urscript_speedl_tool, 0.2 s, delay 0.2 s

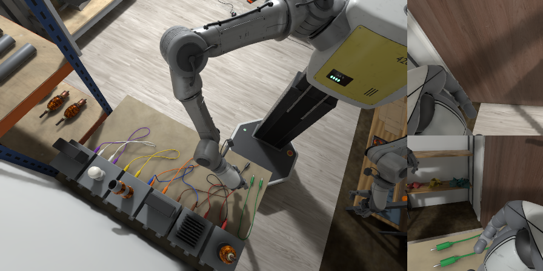R 223 836 181, 48 84 24, 47 -2 -88, 13, tips 16 30 122, 18 72 124, 7 47 80, -11 44 71. L 711 873 78, -21 98 -2, -11 0 99, 13, tips 16 -30 122, 18 -71 124, 7 -47 80, -11 -43 71. Base. Camera 1720, 7 92 39, 100 -8 0

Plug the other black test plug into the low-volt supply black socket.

speedl(in_tool([-0.005, -0.012, 0.082, 0.24, 0.01, -0.36]), a=5) # right
rq_move(223) # right
set_thumb([0.000, 0.000, 0.000]) # right
set_index([0.000, 0.000, 0.000]) # right
set_middle([0.000, 0.000, 0.000]) # right
set_ring([0.000, 0.000, 0.000]) # right
speedl(in_tool([0.000, 0.000, 0.000, 0.00, 0.00, 0.00]), a=5) # left
rq_move(222) # left
set_thumb([0.000, 0.000, 0.000]) # left
set_index([0.000, 0.000, 0.000]) # left
set_middle([0.000, 0.000, 0.000]) # left
set_ring([0.000, 0.000, 0.000]) # left
set_base([0.000, 0.000, 0.00])
